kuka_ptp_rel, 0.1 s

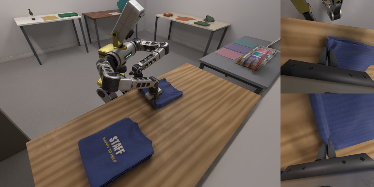R joints 110 46 -121 114 -84 60 -87, 415 -162 839, 8 15 -99, 49 86 16, 8. L joints 100 -8 -103 109 94 -84 85, 256 -66 840, 8 15 -98, 49 85 17, 8. Torso joints 326. Base. Camera 619 -847 1540, -32 68 -65, 90 44 2

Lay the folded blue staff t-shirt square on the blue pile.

R: PTP_REL {A1 0.76, A2 -0.93, A3 0.83, A4 -0.88, A5 1.64, A6 1.76, A7 -0.09}
R: GRIP(5.6)
L: PTP_REL {A1 0.56, A2 1.55, A3 1.22, A4 1.06, A5 0.69, A6 -0.21, A7 -0.44}
L: GRIP(5.8)
